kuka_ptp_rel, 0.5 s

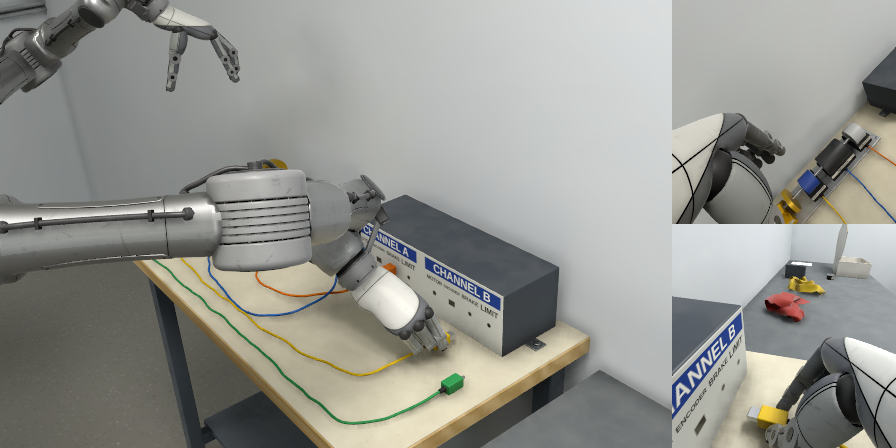R joints 85 44 -97 85 -129 84 -18, 724 -231 26, 50 6 -87, 12 -99 0, 4, tips 16 36 134, 17 66 135, 7 47 70, -11 45 62. L joints 47 81 -14 133 77 -94 58, 543 348 317, 0 0 -100, -100 0 0, 104, tips 9 10 133, 25 -112 135, 7 -113 135, -11 -113 131. Torso joints 706. Camera 302 -1044 703, 29 84 -46, 93 -37 -8

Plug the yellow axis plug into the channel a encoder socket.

R: PTP_REL {A1 4.44, A2 -5.04, A3 2.23, A4 3.55, A5 3.54, A6 8.00, A7 3.16}
R: GRIP(0.0)
R: SET_thumb({thumb_x 0.5, thumb_y 3.8, thumb_z -1.1})
R: SET_index({index_x 1.2, index_y -4.3, index_z -0.6})
R: SET_middle({middle_x 0.1, middle_y 1.0, middle_z -0.9})
R: SET_ring({ring_x 0.0, ring_y 1.2, ring_z -0.3})
L: PTP_REL {A1 0.09, A2 -0.06, A3 -0.08, A4 -0.04, A5 -0.02, A6 -0.05, A7 0.00}
